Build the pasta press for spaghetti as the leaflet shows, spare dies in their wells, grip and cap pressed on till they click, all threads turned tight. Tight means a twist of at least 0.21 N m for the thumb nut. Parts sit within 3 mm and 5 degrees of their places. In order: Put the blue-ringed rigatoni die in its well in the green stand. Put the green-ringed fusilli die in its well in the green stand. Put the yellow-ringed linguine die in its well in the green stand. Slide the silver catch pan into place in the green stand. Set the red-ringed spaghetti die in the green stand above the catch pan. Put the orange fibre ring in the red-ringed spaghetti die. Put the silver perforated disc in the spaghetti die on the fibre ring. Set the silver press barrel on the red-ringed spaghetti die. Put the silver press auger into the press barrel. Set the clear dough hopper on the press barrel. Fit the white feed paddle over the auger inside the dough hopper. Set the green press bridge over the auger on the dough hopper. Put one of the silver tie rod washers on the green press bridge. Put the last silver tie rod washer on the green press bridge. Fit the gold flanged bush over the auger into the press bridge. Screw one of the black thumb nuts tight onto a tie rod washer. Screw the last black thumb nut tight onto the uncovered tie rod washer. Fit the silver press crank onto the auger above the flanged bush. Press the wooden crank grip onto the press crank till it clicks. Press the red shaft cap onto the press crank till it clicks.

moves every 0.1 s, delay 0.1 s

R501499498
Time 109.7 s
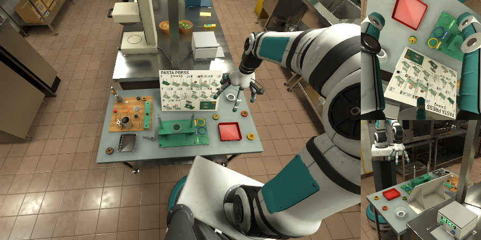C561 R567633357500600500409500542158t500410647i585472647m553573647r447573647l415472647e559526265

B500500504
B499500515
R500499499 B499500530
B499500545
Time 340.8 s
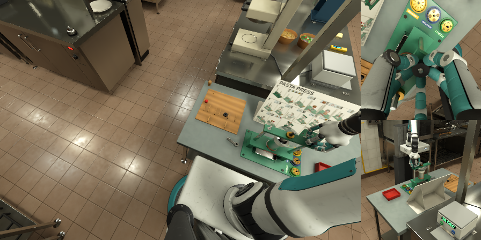C561 R656653302501600500429501430023t500480646i519494646m511516646r489515646l482493646e585530258

Ri487504493m492490494r508489494l513503494
Rt500505497i494502497m496495497r504495497l506502497
Rt500499500i499500500m499500500r500499500l501500500
Ri501500500m500501500r499500500l499500500
Rr499500500
R500501499t500499500m500501500r499501500l499499500
Ri501500500m501501500l499499500
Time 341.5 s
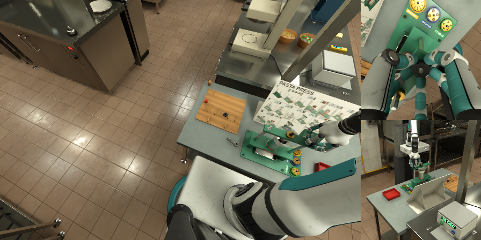C561 R656653302501600500429501430026t500478647i521493646m512517647r488516647l480493646e585530258

Rt500496499i503499499m502503499r498503499l496498499
Ri504499499
Rt500498500i502499500l498500500
Rm501501501r499502501l499500501
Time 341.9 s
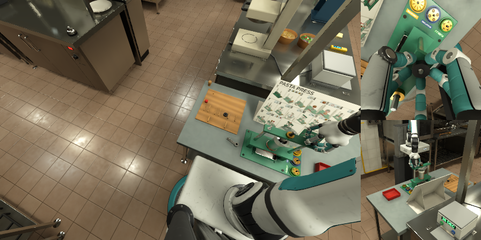C561 R656653302501600500429501430032t500474646i524493646m514520646r486519646l477491645e586530258

R500499500500487500500t500500501m501501501r499502501l499501501
R500499500500466500500i500500501
R499499499500452500500
R499499499500448500500
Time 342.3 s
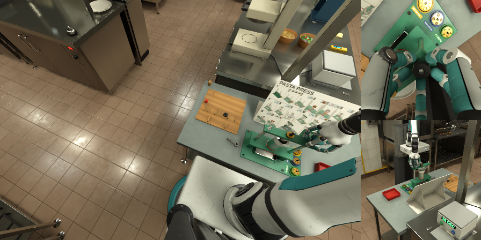C561 R656653302501600500455501411035t500474647i524492647m515521647r485520646l476492646e586530258

R500499499499447500500
R500499499499447500500
R500499499500448500500l499500501
R500499499500448500500
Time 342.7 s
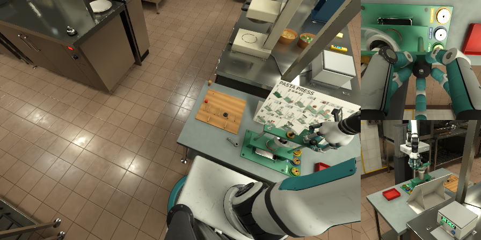C561 R656653302501600500540500409035t500474647i524492647m515521647r485521647l476492646e586530258

R500500499500447500500
R499500499499447500500
R499499499499448499500
R499499499500448500500
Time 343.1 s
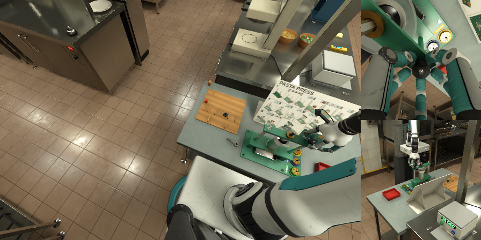C561 R656653302502600500593499463035t500474647i524492647m515521647r485521647l475492647e585530258

R500499499500447500500
R500499499499447500500
R500499499499448500500
R499500499499448500500
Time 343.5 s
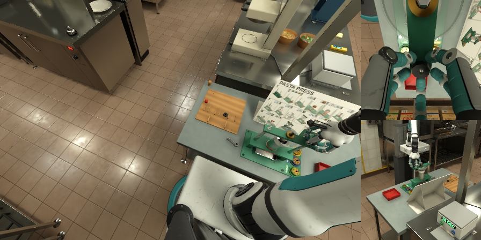C561 R656653302501600500592499540035t500474647i524492647m515521647r485521647l475492647e586530258

R500500499499447500500
R500499499500447500500
R500499499500448500500
R499499499499448500500
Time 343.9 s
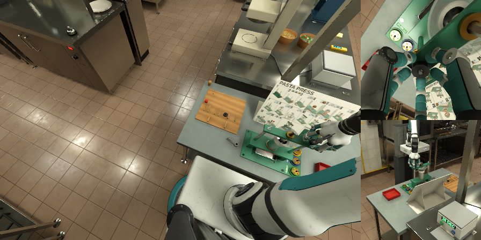C561 R656653302501600500546499589035t500474647i524492647m515521647r485521647l475492647e586530258

R499499499499447499500
R500499499500447500500
R500499499499448500500
R499500499499448500500
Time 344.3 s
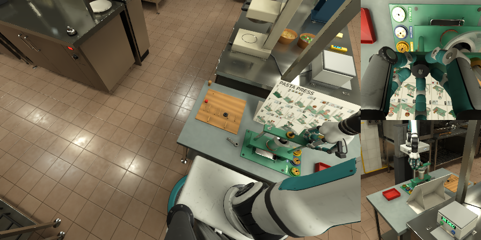C561 R656653302501600500461500592035t500474647i524492647m515521647r485521647l475492647e586530258

R499500500500447500500
R500499499500447500500
R500499499499448499500
R499499499499448499500
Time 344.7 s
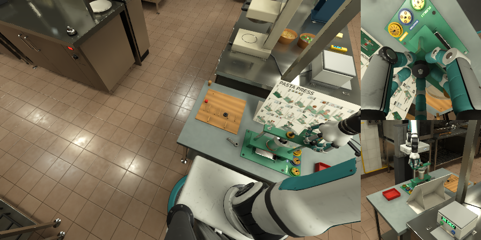C561 R656653302501600500408501538035t500474647i524492647m515521647r485521647l475492647e586530258

R499499499500447500500
R500499499500447500500
R500499499499461500500
R499499499500482500500
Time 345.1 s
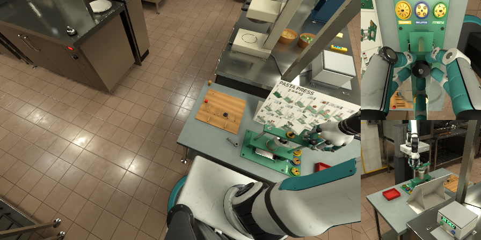C561 R656653302501600500404501473035t500474647i524492647m515521647r485521647l475492647e586530258

hold
hold
Rt500501500i499500500l501500500
R500500499t500504500i495502500m498497500r502497500l505501500
Rt500505500i494502500m497496500r503496500l506502500
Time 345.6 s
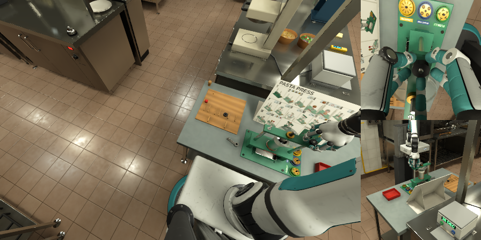C561 R656653302501600500406501465034t500476647i523492647m514520647r485520647l476492647e586530258

Rt500505500i494502500m497496500l506502500
Rt500501500i499500499m497496500r503496500l506502499
Ri499500499m500499500r502498500l501500499
Rt500505497i491503496m496494497r504495497l508502496
Rt500509496i486504494m494491494r506492495l512504494
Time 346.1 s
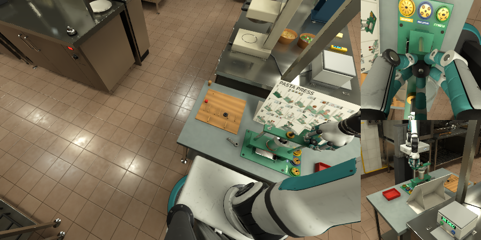C561 R656653302501600500406501465026t500478647i521493647m512517647r488517647l480493647e586530258

Rt500510496i486505493m493491494r506492494l512504494
R499499499500514500500t500509496
R499499499500535500500i487504494r506492495
R499499499500548500500m494491495l512503494
R499499499501552500500i487505494r505491495l513503494
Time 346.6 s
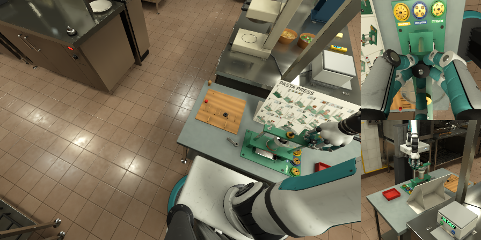C561 R656653302501600500400501498025t500479647i519493647m512516646r489517646l481494647e585530258

R499499499501552500500t500509496i486505493m492490494r506489494l514503493
R499499499501552500500t500511495i484506491m491489493r507488493l516503492
R499499499501553500500t500511494m490488492l516503491
R499499499501553500500i484506491
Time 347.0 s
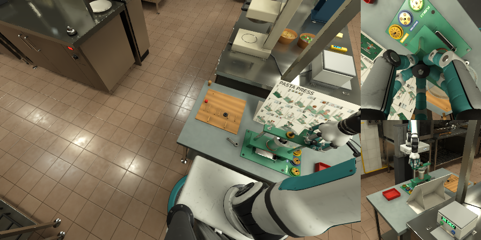C561 R656653302502600500427501568024t500480647i519493647m512516646r489516646l481494647e585530258

R499499499501553501500
R499498499501553501500r507487492
R499498499501552500500
R499499499501552500500
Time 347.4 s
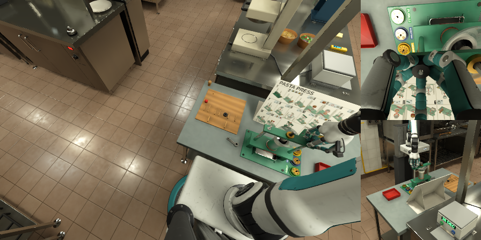C561 R656653302501600500497500600024t500480646i519494647m512516646r488516646l481494647e586530258

R499498499501553500500
R499498500501553500500
R499499500501553500500
R499498499501553500500
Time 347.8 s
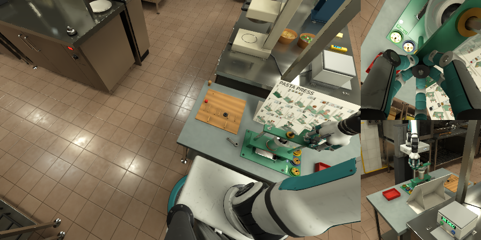C561 R656653302501600500568499573024t500480646i519494647m512516646r488516646l481494647e586530258

R499498499501552500500
R499499499501552500500
R499498499501553500500
R499498499501553500500
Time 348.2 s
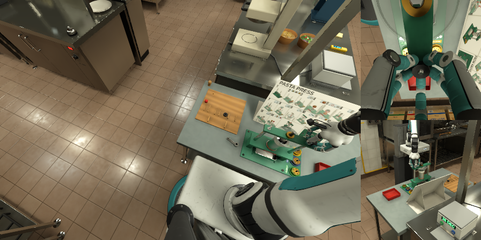C561 R656653302501600500600499494024t500480646i519494647m512517646r488516646l481494647e586530258

R499499500501553500500
R499498499501553500500
R499498499501552500500
R499499499500552500500
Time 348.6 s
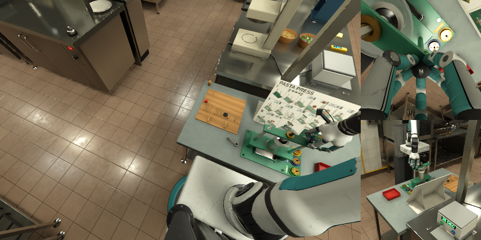C561 R656654302501600500567500426024t500480646i519494647m512517646r488516646l481494646e586530258

R499498499500553500500
R499498499501553500500
R499498499501552500500
R499498499501552500500
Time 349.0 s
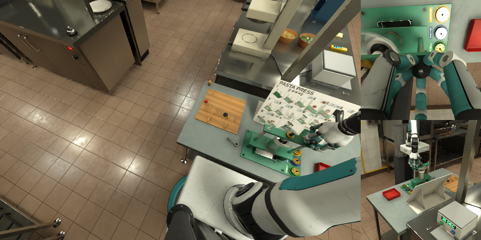C561 R656654302501600500496500400024t500480646i519494647m512516646r488516646l481494646e586530258

R499499499500553500500
R499498499500553500500t500510495i484507491m490488491l516502492
R499498499500539500500
R499498499500518500500
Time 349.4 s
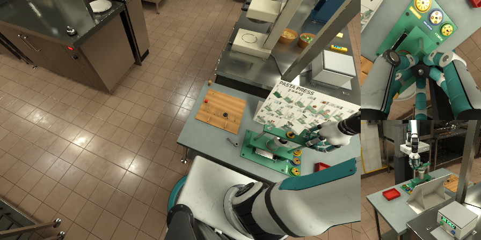C561 R656654302501600500432501427024t500480646i519494647m512516646r488516646l481494647e586530258

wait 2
Rt500508497i489505495m493492495r505491496l511502495
Rt500502499i497501499m498498499r502497499l503501499
Rt500499500i501500500m501500500r500501500l499500500
hold
Rt500500499i500500499m500501499r499501499
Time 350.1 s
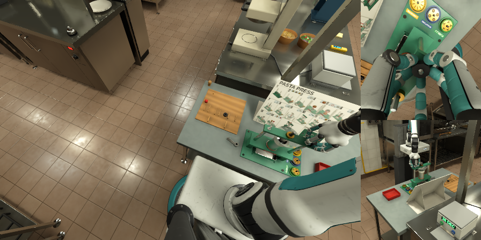C561 R656653302501600500429500430028t500478647i521493648m513518647r487518646l479493647e586530258

Rt500500499i500500499m500501499l499500499
Rt500497499i502499499m501503499r498502499l497499499
Rt500496500i503499500m502503500r498502500l496498500
Rt500497500i503499500m501502500l497499500
Rm501501501
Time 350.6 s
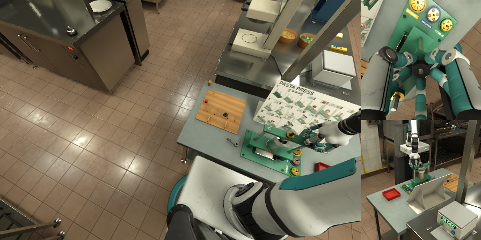C561 R656653302501600500429500430034t500474646i524492647m514520646r486519646l476492647e586530259

R500500499501495499500r499501501l499500500
R500500499500477499500
R499499499499458500500
R499499499499449500500r500501500
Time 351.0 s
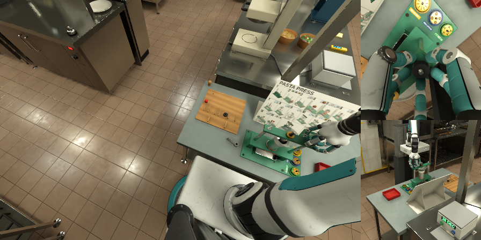C561 R656653302502600500447501415035t500474646i525492647m515521647r485520646l475492647e586530258

R500499499500447500500
R500499499500447500500
R500499499499448500500m501500500
R499500499499448500500
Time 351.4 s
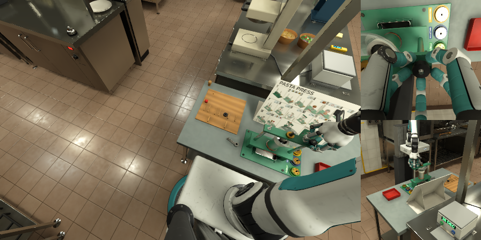C561 R656653302502600500531500405035t500474646i525492647m515521647r485521646l475492647e586530258

R499500499499447500500
R500499499499447500500
R500499499499448500500
R500499499500448500500
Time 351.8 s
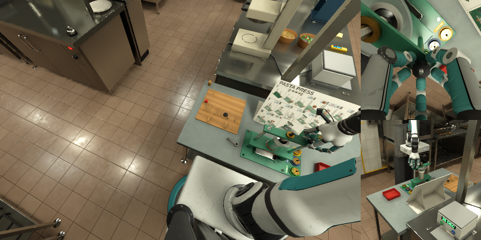C561 R656653302502600500584499446036t500474646i525492647m516521647r485521646l475492647e586530258

R499499499500447500500
R499499499499447500500
R499499499499448500500
R500500500499448500500
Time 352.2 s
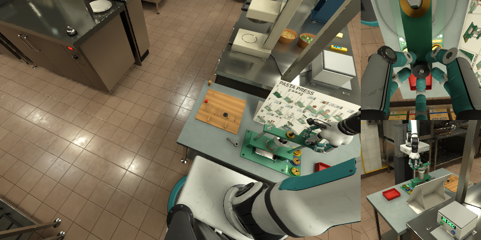C561 R656653302501600500598499521036t500474646i525492647m516521647r485521646l475492647e586530258

R500500499499447500500
R500499499499447500500
R500499499500448500500
R500499499500448500500
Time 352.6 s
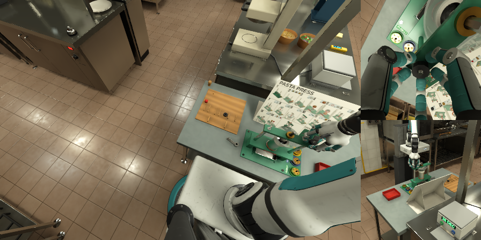C561 R656653302501600500546499589036t500474646i525492647m516521647r485521646l475492647e586530258

R499499499499447500500
R499499499499447500500
R500499499499448500500
R500499499500448500500
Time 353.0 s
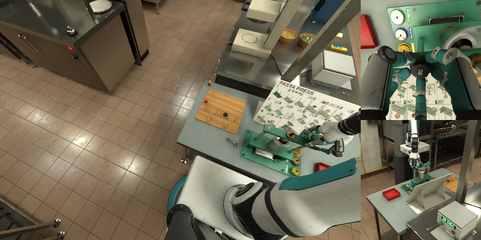C561 R656653302501600500479500598036t500474646i525492647m516521647r485521646l475492647e586530258

R499499499500447500500
R499499499499447499500
R500499499499448499500
R500500500500448500500
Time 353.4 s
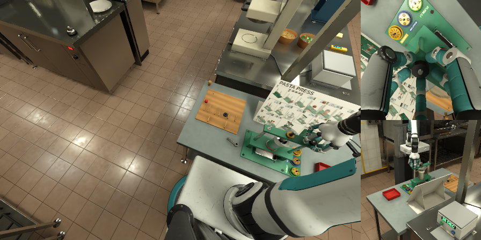C561 R656653302502600500412501547036t500474646i525492647m516521647r485521646l475492647e586530258

R500500499500448500500
R499499499499447500500
R499499499499452500500
R500499499500471500500
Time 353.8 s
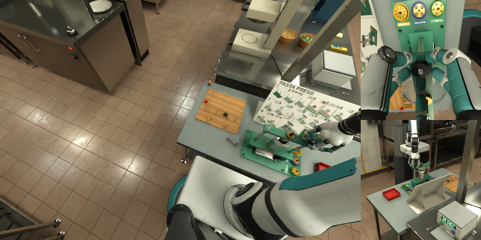C561 R656653302501600500404501473036t500474646i525492647m516521647r485521646l475492647e586530259

R500499499
hold
hold
Rt500501500i497501499m498498500r501499500l502501500
Rt500504500i494502499m497496500r502496500l505502500
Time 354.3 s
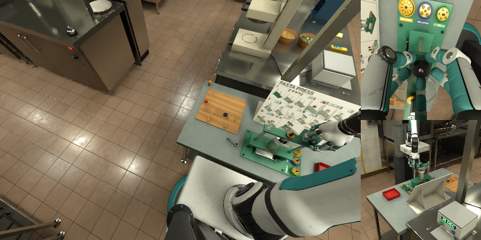C561 R656653302501600500406501465036t500474646i525492647m516521647r485521646l475492647e586530258

Rm497496500
Rt500504500i495502500m497496500r503496500l505501500
Rt500504500i501500500m496496500r503496500l505501500
Rt500502500m499500499r503496500l501500499
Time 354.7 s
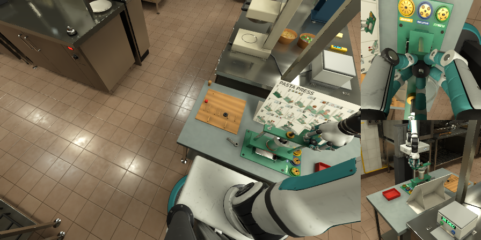C561 R656653302501600500406501465027t500478647i521493647m513517648r488517647l480494647e586530258

Rt500502499i494502497m497496497r502497498l505502497
Rt500506497i488504495m493491494r505493495l510503495
R500500499500505500500t500507496i488504495m492489494r506492494l511504495
R500499499500524500500m493490494
R499499499501542500500
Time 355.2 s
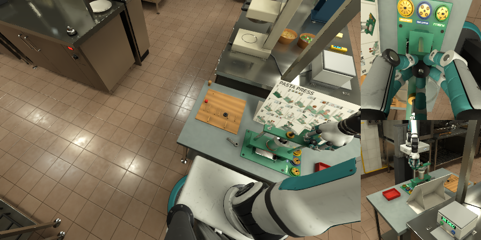C561 R656653302501600500404501472025t500479646i520493646m512516646r488516646l481494646e586530258

R499499499501551500500t500507497m493490494r506492495l511503494
R500499499501552500500t500508496i488504494m492489493r507490494l513504493
R500499499500552500500t500509495i486505493m491488492r508489493l514504492
R499499499500553500500m490488492l515505492
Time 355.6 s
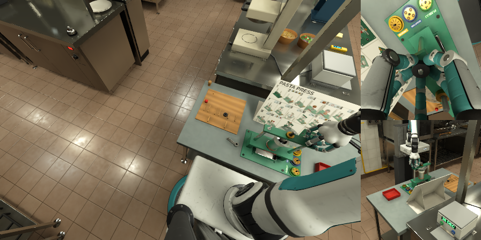C561 R656653302501600500410501544024t500479646i520493646m512516646r488516646l481494646e586530258

R499499499501553500500
R499499499501553500500
R499499499501553500500
R499499499501552500500
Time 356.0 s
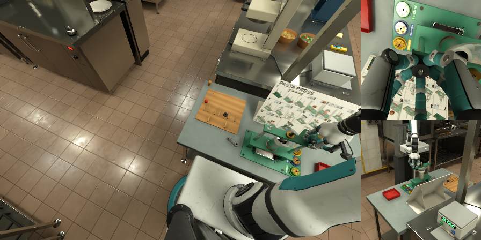C561 R656654302501600500477500597024t500479645i519494646m511516646r488516646l481494646e586530259

R499499499501552500500
R499499499501553500500
R499499499501553500500
R499499499501553500500
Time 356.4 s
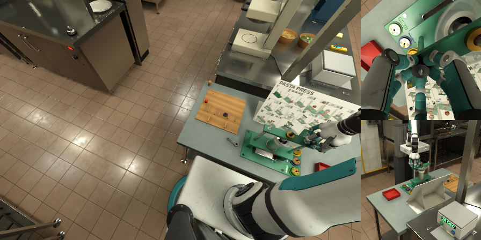C561 R656654302502600500544499590024t500480645i519494646m511516646r488516646l481494646e586530258

R499499499501553500500m492487492r509489492
R499499499501552500500
R499499499501552500500
R499499499501553500500
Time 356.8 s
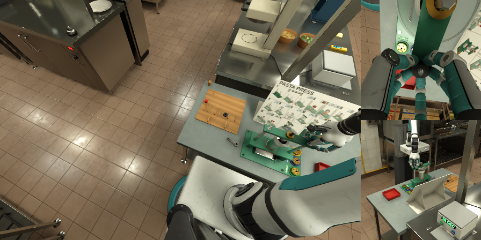C561 R656654302501600500597499524024t500480645i519494646m512516646r488516646l481494646e586530259

R499499499501553500500
R499499499501552500500
R499499499501552500500
R499499500501553500500
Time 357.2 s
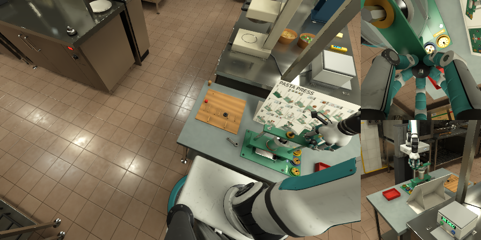C561 R656654302501600500590499457024t500480645i519494646m512516646r488516646l481494646e586530259

R499499500501553500500
R499499500501553500500
R499499500501553500500
R499499500501552500500
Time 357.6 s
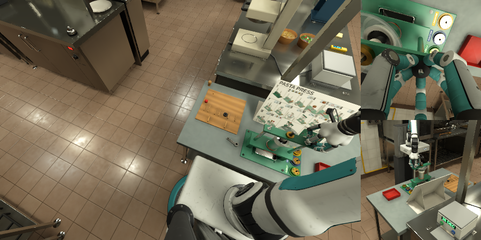C561 R656654302501600500524500403024t500480645i519494646m512516646r488516646l481494646e586530259

R499499500501552500500
R499499500501553500500
R499499500500553500500
R499499499500548500500
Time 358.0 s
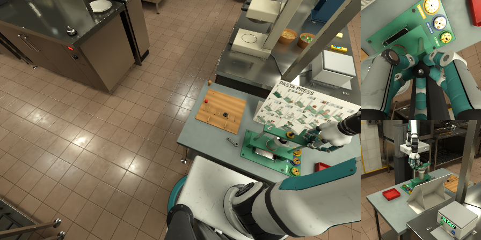C561 R656654302501600500449501414024t500480645i519494646m512516646r488516646l481494646e586530259

R499499499500529500500i485504492r508488493l514506492
hold
Rt500507497i488504493m492490494r506490494l512505493
Rt500505498i490503495m493492496r505492496l510504495
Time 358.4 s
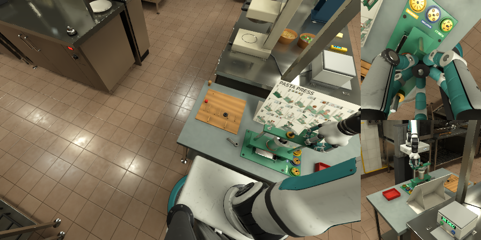C561 R655654302501600500429500430024t500479646i519493646m512516646r488516646l481494646e586530259

Rt500504499i493502497m495494497r504494497l507503497
Rt500501499i498501499m499498499r501498499l502501499
Rt500500499i499500500m500500499r500500499l500501500
Ri500500499r500501500l499500500
Rt500500499i500500499m500500499r500501500
Rt500499500i501500500m501501500r500501500l499500500
R500499500t500497500i502499500m502502500r498502500l498499500
Ri502499500l498499499
Rt500499500m501501500r499501500
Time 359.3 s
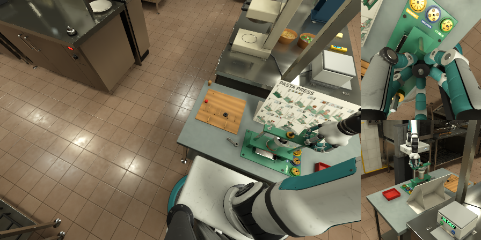C561 R656654302501600500429500430030t500476646i522492647m514518646r487518646l479493647e586530259

Ri502500500m501502500r499502500l497499500
R500499499500495499500
R500499499500477499500t500499501
R499499499500458500500m500501500
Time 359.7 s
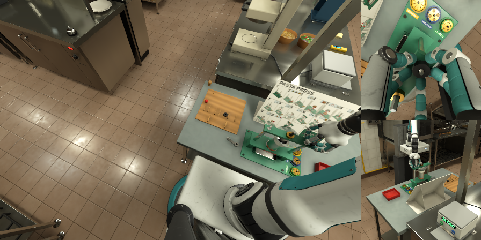C561 R656654302501600500431501428033t500475646i524492646m515520646r486520646l476492646e586530259

R499499498500449500500r499501500
R499499498499448500500
R500500499499447500500
R500500500499447500500
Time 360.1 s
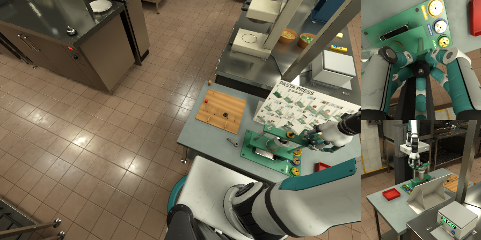C561 R656654302501600500502500400035t500474647i524492647m515521646r485521646l476492646e586530259

R500499499500448500500
R499499499500448500500
R499499499499447500500
R499499499499447500500
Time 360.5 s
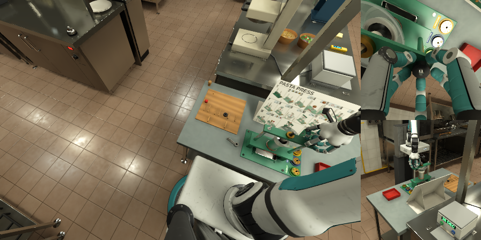C561 R656654302501600500572499431036t500474647i524492647m515521646r485521646l476492646e586530259

R500499499499448500500
R500500499499448500500
R500500499499447500500
R500499499500447500500
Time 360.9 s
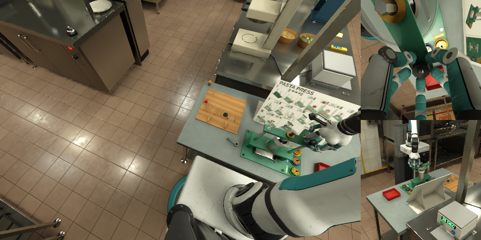C561 R656654302501600500600499502036t500474647i524492647m515521646r485521646l476492646e586530259

R500499499500448500500
R499499499499448500500
R499499499499447500500
R500499499499447500500
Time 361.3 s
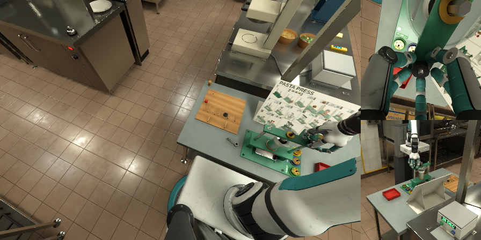C561 R656654302501600500570499572036t500474647i524492647m515521646r485521646l476492646e586530259

R500499499499448500500
R499500499499448500500
R499499499500447500500
R500499499500447500500
